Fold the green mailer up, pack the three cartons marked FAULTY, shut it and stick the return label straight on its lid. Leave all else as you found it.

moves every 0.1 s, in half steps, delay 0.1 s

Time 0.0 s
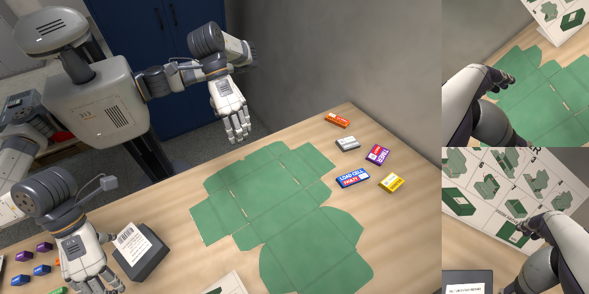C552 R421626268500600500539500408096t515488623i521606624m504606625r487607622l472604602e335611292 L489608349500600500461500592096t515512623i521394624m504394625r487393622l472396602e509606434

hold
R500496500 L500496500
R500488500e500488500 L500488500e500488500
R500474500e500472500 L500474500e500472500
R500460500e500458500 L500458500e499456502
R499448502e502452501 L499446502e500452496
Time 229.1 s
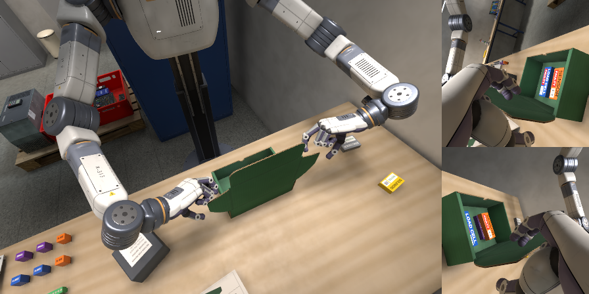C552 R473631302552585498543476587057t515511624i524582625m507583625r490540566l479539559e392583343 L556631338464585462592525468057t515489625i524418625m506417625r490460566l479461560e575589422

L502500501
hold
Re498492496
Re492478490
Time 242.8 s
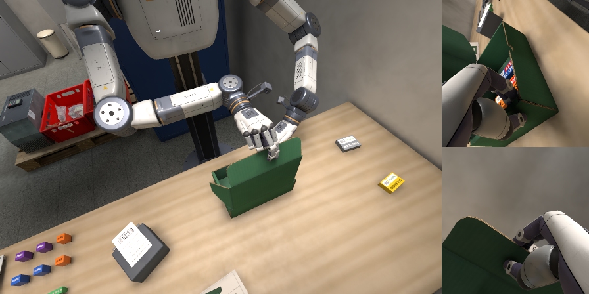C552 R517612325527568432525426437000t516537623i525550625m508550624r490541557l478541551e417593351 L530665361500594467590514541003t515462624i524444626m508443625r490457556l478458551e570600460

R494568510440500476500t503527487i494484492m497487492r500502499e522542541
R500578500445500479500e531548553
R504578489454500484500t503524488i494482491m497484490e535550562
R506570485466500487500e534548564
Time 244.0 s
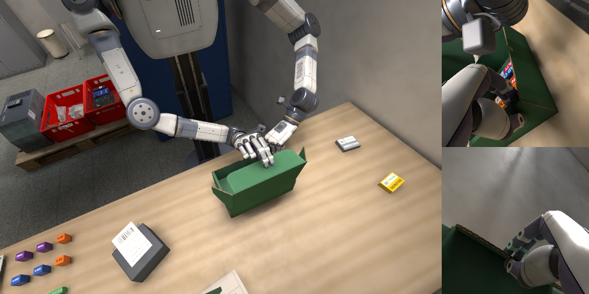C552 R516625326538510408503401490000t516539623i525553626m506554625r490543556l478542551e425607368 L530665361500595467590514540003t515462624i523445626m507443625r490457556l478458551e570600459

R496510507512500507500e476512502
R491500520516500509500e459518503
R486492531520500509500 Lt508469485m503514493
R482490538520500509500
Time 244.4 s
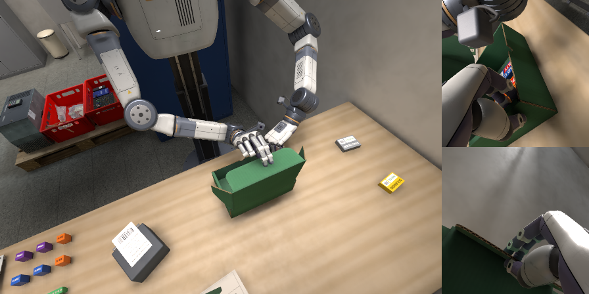C552 R516624328538514408505401487000t516539623i524553626m506554625r490543556l478542551e421608368 L530665361500595467590514540003t514463624i524445625m502443625r490457556l478458551e570600459

R482494543518502508500
R481500544517502507500 Lt506469485m499516492
R480506546
R482512543
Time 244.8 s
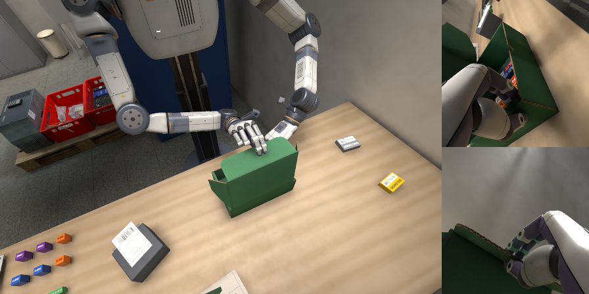C552 R512622337536525410509403477000t516539623i524552626m506552625r490543556l478542551e414611368 L530665360500595467590514540003t516463624i525445626m508443625r490457556l478458551e570600459

R487512527 Lm495517491
R495508513
hold
hold
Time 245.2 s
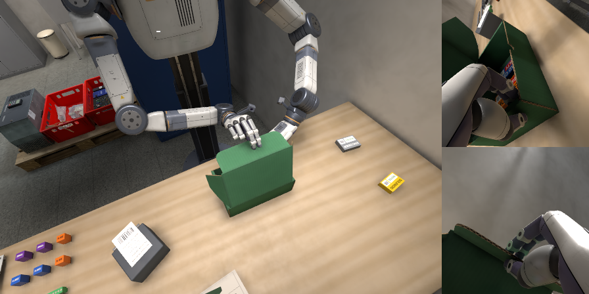C552 R509623342536526411510404476000t516539623i524552625m506552625r490543556l478542551e412612370 L530665361500595468590514540003t516462624i525445625m509443625r490457556l478458551e570600459

Rt503528485i495484492m499486492
hold
hold
hold
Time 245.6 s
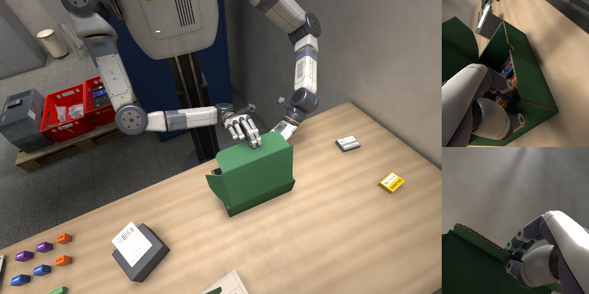C552 R509623342536526410509403476000t516538623i526551625m508552625r490543556l478542551e412612370 L530665361500595468590514540003t515462624i525445625m508443625r490457556l478458551e570600459

Ri494485493
R503500499500500500500 L503500499
hold
L501502498
hold
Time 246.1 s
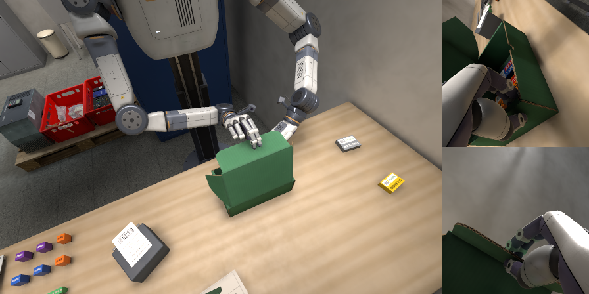C552 R509623342536525410509403476000t517539623i526551625m508552625r490543556l478542551e412612370 L530665361499595468590514540003t516462624i525445626m508443625r490457556l478458551e570600459

hold
R500500500500500500500 L500500500t507469485m497517490
hold
hold
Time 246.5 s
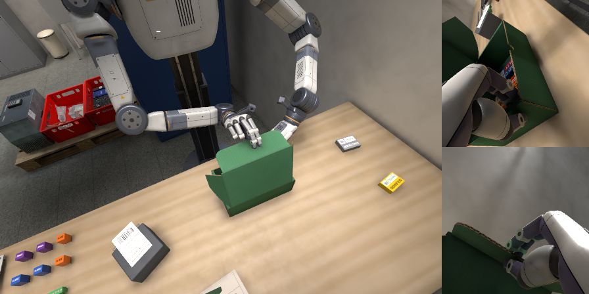C552 R509622342536525410508403477000t517539623i526551625m508552625r490543556l478542551e412612370 L530665361500595468590514540004t515462624i525445626m505443625r490457556l478458551e570600459

Lm502514493
R500500500500500500500 L500500500500500500500
Rt503528486
Lm500516492
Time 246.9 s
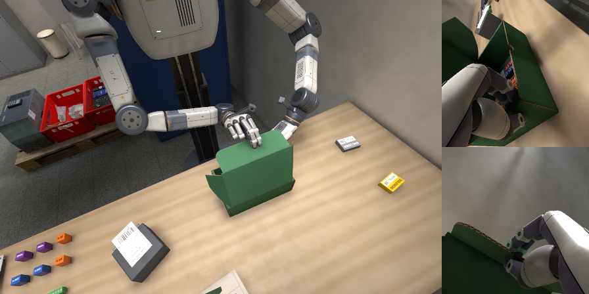C552 R509622342536525410508403477000t517539623i526551625m508552625r490543556l478542551e412612370 L530665361500595468591514540004t516462624i525445626m505443626r490457556l478458551e570600459

hold
Rt503525488i494486494m497488493 Lt506472487i496515493m501514492
Rt501512496i497494498m498494498 Lt504487496i498507498m503507497
Rt500499500i500501500m500501500 Lt501500500i500499500m502500500
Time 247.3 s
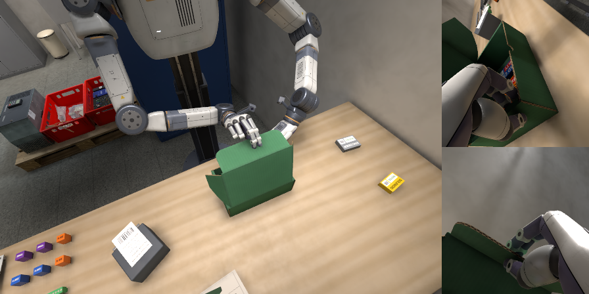C552 R509622342536525410508403477000t517539623i526551625m508552625r490543556l478542551e412612370 L530665361500595468591514540004t515463624i525445626m502443626r490457556l478458551e570600459

Rt500497500i501502500m501502500 Lt500502500i500497500m499497500
Rt500496500i501505500m501504500 Lt500504500i500495500m499495500
Rt499487500i501515499m501515499r500499502l500499501 Lt500512499i500486499m500487499r500501502l500501501
Rt499476501i499531499m500525498r500498506l501498505 Lt500526499i500477499m501477499r500502506l501502505
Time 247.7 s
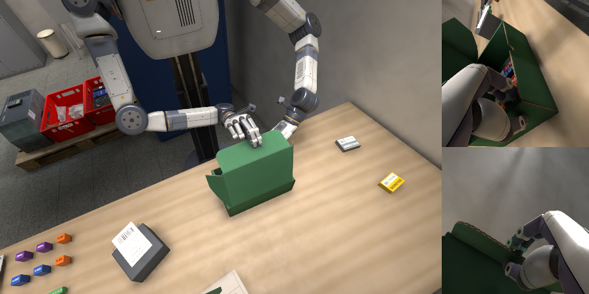C552 R509622342536525410508403477006t517535623i527556626m508556625r490543556l478542551e412612370 L530665361499595468591514540012t515466624i525440626m504439626r490457556l478458551e570600459

Rt499467501i496536497m500540496r500499505l500499504 Lt500532500i500470500m501469500r500501505l500502504
Rt499473501i497533497m496541495r500499503l501498504 Lt500526500i499475500m502476500r500501503l501501506
Ri498515499m497521499r500500502l501498503 Lt500514500i499485500r500500502l500501504
Ri500503501m498501502r500500502l501499503 Lr500500502l501501504
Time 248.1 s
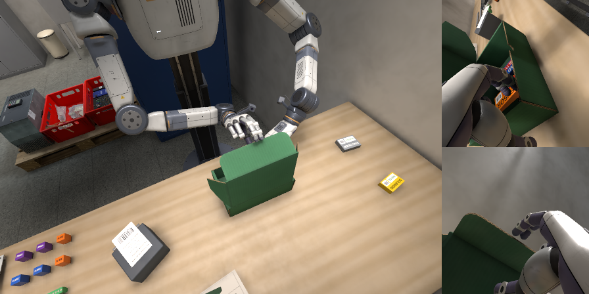C552 R509622342536525410508403477083t515502625i524597623m507601622r490541561l478539556e412612370 L530665361499595468591514540077t515499624i524408626m506407626r490459561l479460556e570600459

Ri500497502m500492504r500500502 Lr500500502l500500502
Rr500500502 Lr500500502
Rr500500502l500500502 Lr500500502
Rr500500502
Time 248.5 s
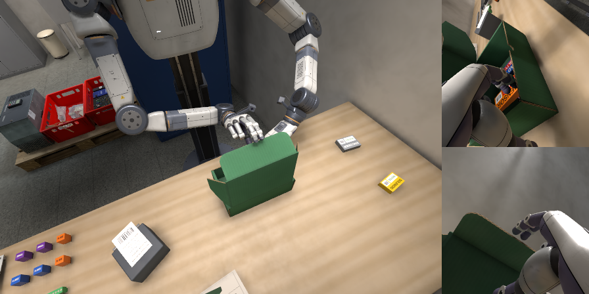C552 R509622342536525410508403477083t515498625i524596625m506596625r490541564l479539558e412612370 L530665361499595468591514540082t515502624i524405626m506405625r490459564l478461559e570600459

R496502511505500503500 L501494498r500501501
R491506527506500506500r500499501 L501484498r500501501
R482502547510500506500 L505464499500502500500
R472490560510502506500 L509444501
R451468548526500511500e452506499 L532438512503502502500
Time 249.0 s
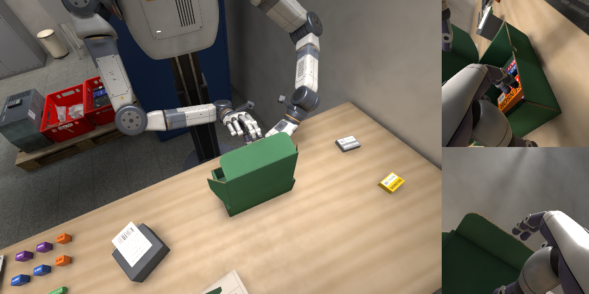C552 R508623346535529411511404473083t515498625i524596625m506596625r490540566l479539560e410614372 L530662361499595468591514540082t515502624i524405626m506405625r490460566l478461559e571598459

R430448521543496518500e421490477 L559444530506498506500
R414434493557488525500e400474457 L582448539508496510500
R409432481562482529500e394460451 L585442534509494512500
R418442470558470532500e391440441 L569428513511494513500
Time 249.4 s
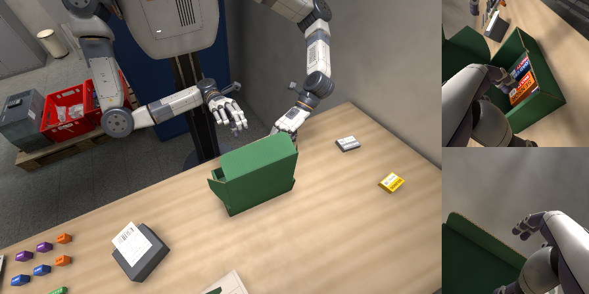C552 R496616352532554422522416451083t515498625i524596625m506596625r490540566l479539560e397613369 L540651365497596471590516541082t515502624i524405626m506405625r490460566l478461559e578588464

R437460454548456533500e382408428 L543408481511492516500
R455478439541446533500e379380426 L521396457512492519500
R461488433539444532500e388362434 L512392444510492518500
R465492433531446525500 L507404448503488518500
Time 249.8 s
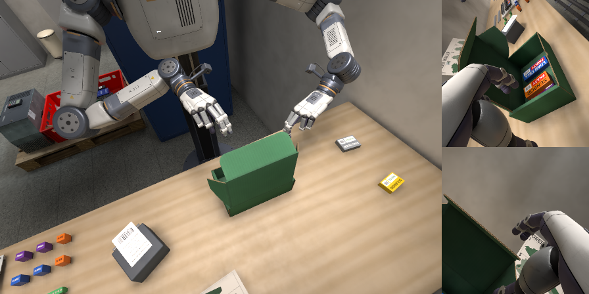C552 R483608346533582453553443437083t515498625i524596625m506596625r490540566l479539560e376597356 L549634364488597477586522546082t515502624i524405626m506405625r490460566l478461559e583579463

R471506432512452507500 L493436456484474523500
R475522427489460487500 L480468467467458529500
R479540430472468469500 L473488475458452531500
R481550433462474459500 L475490476457452530500
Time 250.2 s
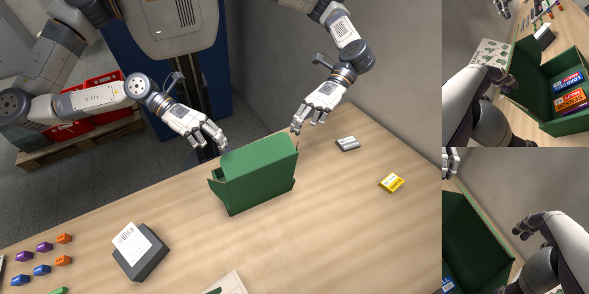C552 R477609333538588472575453453083t515498625i524596625m506596625r490540566l479539560e357579353 L548620354477592467573538556082t515502624i524405626m506405625r490460566l478461559e583580463

R485550447466480464500 L475492471457450530500
R489544463475486476500 L474494469457448530500
R495526481487492487500 L483496478469464521500
L492498490485482510500
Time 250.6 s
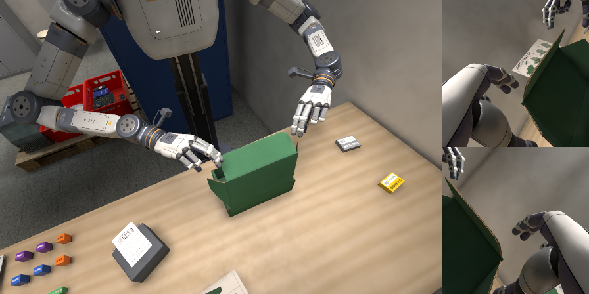C552 R475615322560570462567430477083t515498625i524596625m506596625r490540566l479539560e351592367 L543618348477573436543567561082t515502624i524405626m506405625r490460566l478461559e569596474

R501504498
hold
L500502500500500500500
R500502500
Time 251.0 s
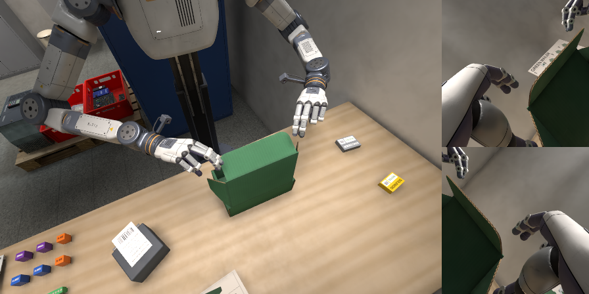C552 R475617321562568461566428479083t515498625i524596625m506596625r490540566l479539560e351595370 L542617347479568429535573559082t515502624i524405626m506405625r490460566l478461559e563602475

R501502498 L498502499
R514514485500502500500 L501512479501498498500
R530526469501504503500 L501526459503494499500
R540534468502504504500 L494532450504494500500
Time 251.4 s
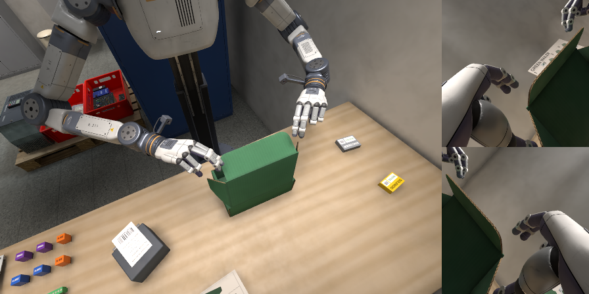C552 R475618320562568461566428479083t515498625i524596625m506596625r490540566l479539560e352596370 L542618346480568429535572559082t515502624i524405626m506405625r490460566l478461559e563602474

R540530479502504504500 L485532459504496500500
R538526499 L473526475e509500473
R536520514 L463520488e506500482
R535516523 L459514495e503500488
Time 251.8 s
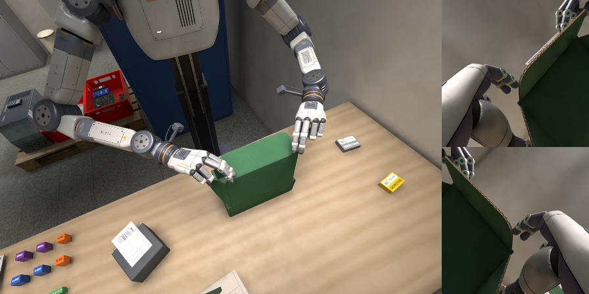C552 R483624316560570460567429476083t515498625i524596625m506596625r490540566l479539560e360599367 L540624338481570431533571562082t515502624i524405626m506405625r490460566l478461559e564604467

R535514523 L457512493
R531512523499496497500 L460512497497504501500
R524512526497490494500t502501500 L466512503493510500500t501499501
R507514532494482490500 L473516519489516503500t502499501
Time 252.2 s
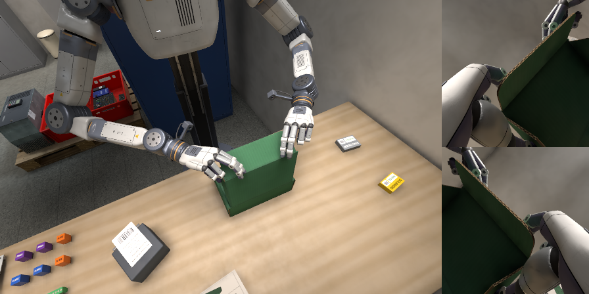C552 R489626320560569461567429477083t513498624i524596625m506596625r490540566l479539560e366603368 L532626337481569430534571562083t514502624i524405626m506405625r490460566l478461559e565604464

R493516535491478488500t503501500 L480516530486522504500
R488522537493472491500 L483520536489528503500
R491524534497470498500t504502500 L485522533496530500500
R493528531499468506500r500500501 L485528529503532495500t502497501i500502500m500502500
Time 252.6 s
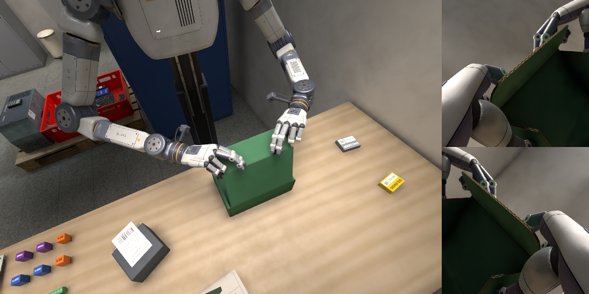C552 R489629326569564466564424489084t514497624i524596625m506596625r490540565l479539560e365608374 L528629341471564429540576551084t513503624i524404625m506405625r490460566l478461559e550614467

R496530530501470510500i500499500 L485532526507532492500t501492501i500504501m500504500r500499499l501500499
R497534528501470514500 L484534523510530492500t501493501i500505501r500499498l501500497
R500538528501472514500t502502501 L484538523511528490500r500500497
R498542522500476516500t501503501i500497501r500501503 L488542521512524488500r500500497
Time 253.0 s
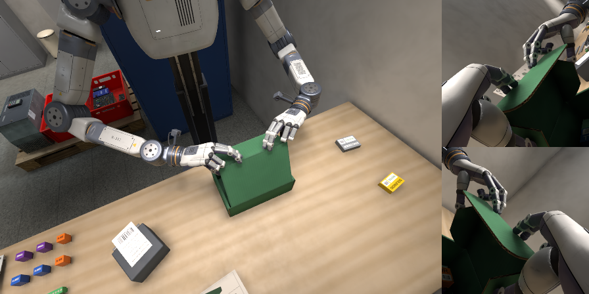C552 R488633333572567480568427503084t516497624i524597625m506596625r490540564l479539560e363602369 L525633347460566436553573543080t514500625i523404625m506406625r490459564l479461558e553613466

R494542518503480515500r500501504 L494544518513520487500m501502500l500500498
R490540513501482514500m501499500 L500544516512518488500t500497500m501501500r499499498e525484489
R487538511499486513500 L503542518509514489500t500499500i500501500m501500500l500499498e522486490
R490526508499490509500t500502500 L505528512507510492500t500501500i500501500m500499500e515492495
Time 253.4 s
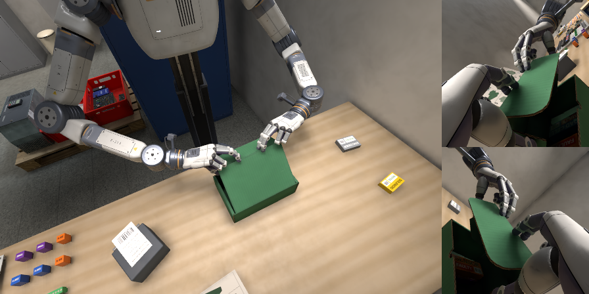C552 R486641338567573489574434513082t517499625i524595626m506596625r490540567l479539560e363598363 L523641352457573447563566539076t514499625i524406626m506408625r490459560l479461555e557611464

R495514501t499501500 Lt500502500i500501500m500499500l500499500e508496498
Rt499499500r500500499 Lt501502500i499502500r500500501l500500501
Rt499498500 L501502498t501499500i499504500m500501500r500500502
Ri500499500 Lt501495500i498506501m500502500r500500501l501500500
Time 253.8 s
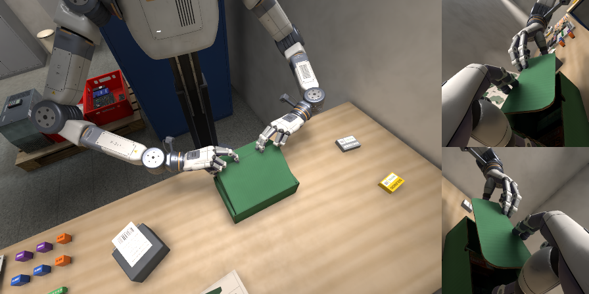C552 R485645339565575492575437517081t516500625i524595626m507596625r490541567l479539560e363597362 L523645354457576451567563538081t513501625i525403625m506407625r490459560l478459555e558610464

Rt499499500 Lr500499499l501500499
R493494496t499510500i500490500 Lt501496500i499505501r500499498
R480478491t499511500i499489500m499500500 Lt501499500i499504500
R473466487503506506500t500510500i499490500 Li499503500m500500501r500500501
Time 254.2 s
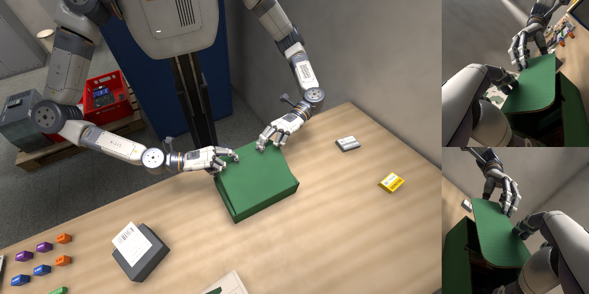C552 R484644339565575492575437517080t515500625i524594626m507596625r490541567l479539560e363596362 L523645354457576451567563538079t514500625i524404625m506408625r490458560l479460554e558610464

R480462486509520517500i499499500m500493500r500500499l500500499 Lt501500500r500501502l500500501
R496468495515532525500t501516499i500494500m500485499r500500497l501501498 Lt501500500m500499500l500501502
R507472500519538527500t500501500i500499500m500492500r500500499l500501500 Lt501500500r500501502
R511476502521542531500m500495500l500500501 Lt501500500r500500502l501500502
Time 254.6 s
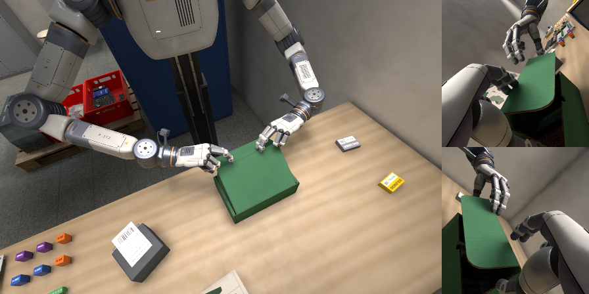C552 R480638337557581489582443505059t515512625i523585626m506588625r490541566l479539559e359585355 L523644354457576451567563538080t514501624i524404625m506407626r490459561l478460555e558610464

R513480501524546535500e574362414 Li499502501r500500502
R513482501523552539500r500500501e597368425
R529488510522556541500e622402442 Lr500500501l500500501
R549492524522558538500e644434457 Lt501500500
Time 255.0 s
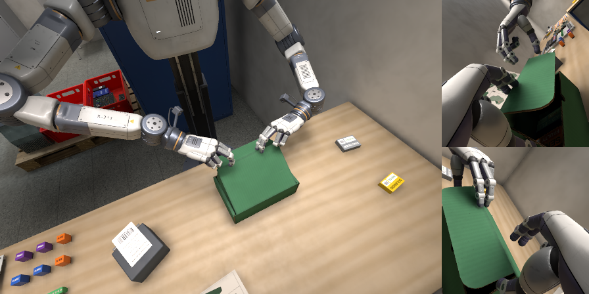C552 R482634337535593489589463472058t515511625i523584626m506584625r490541566l478539560e371560340 L523645354457576451567563538081t514501624i524403625m506407625r490459563l479460557e559610464

R565502539518558532500e651476473 Lr500500501
R574506544510554522500e649510491
R585512548499550506500e642546507
R593518550491544492500e632576524
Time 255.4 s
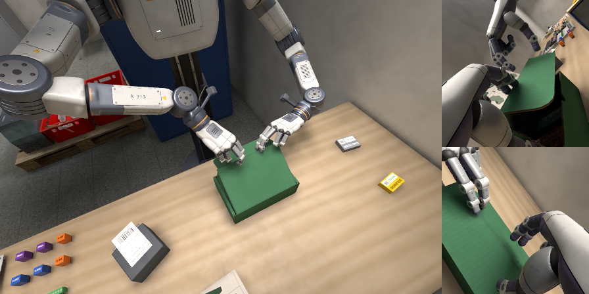C552 R491634343511599492576486437058t515510625i523584626m506584625r490541566l478539560e397553334 L523645354457576451567563538082t514502624i524403625m506407625r490459564l479460558e558610464

R571526537488530488500
R537532520e542562523
R509524501e507536511
R499512497
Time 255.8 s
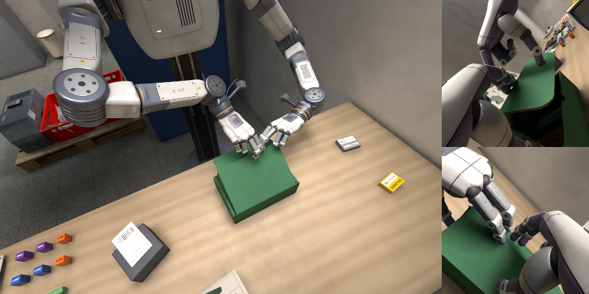C552 R505639350512598484561480423058t515510625i523584626m506584625r490541566l478539560e416566338 L523645354457576451567563538082t514502624i524403625m506407625r490459564l479460558e558610464

hold
Ri500499500
hold
Ri501499500
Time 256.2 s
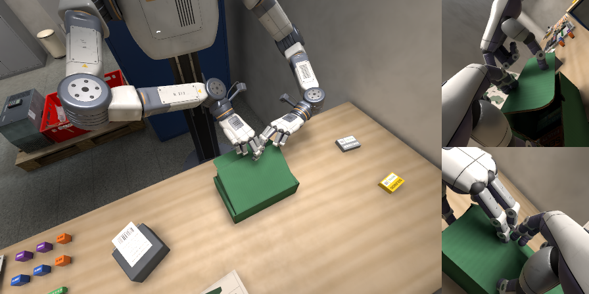C552 R505640350513598484561479423059t515510625i523584626m506584625r490541566l478539560e415568339 L523645354457576451567563538083t514502624i524403625m506407625r490459564l479460558e559610464

L501500498i499502500
Ri501498500 L514484499t501500500i500501500
L531470499501498498500t500501500i500499500m500499500
L540474475517490491500t500504500i500496500m500496500
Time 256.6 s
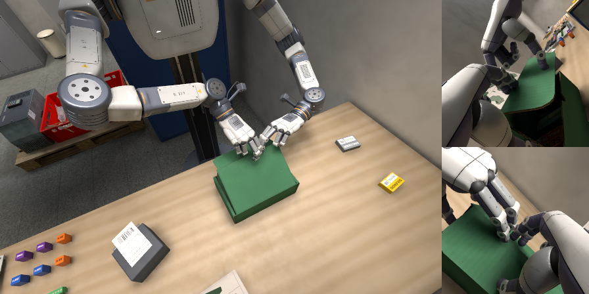C552 R505640350513598484561479423059t515510625i524584626m506584625r490541566l478539560e415568339 L524644354457576451567563538082t514502624i524404625m506407625r490459564l479460558e559609464

L537492445534480481500t500503500i500498500m500495500r500500501l500500501
Ri499499499 L533508413548474473500
L531518400553470469500
L534522395556468468500r500501501l500501501
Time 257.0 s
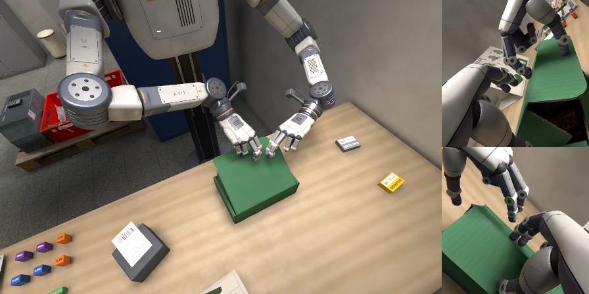C552 R505640350513598484561479423059t515510625i524583625m506584625r490541566l478539560e415568339 L531642346470588462569547555089t514506624i524401625m506402625r490459565l478460559e569602455

L532526398555466470500t501499501
L523546421542472476500
Ri500499500 L512572452525484485500l501500500
Ri500499501 L502582485511494493500
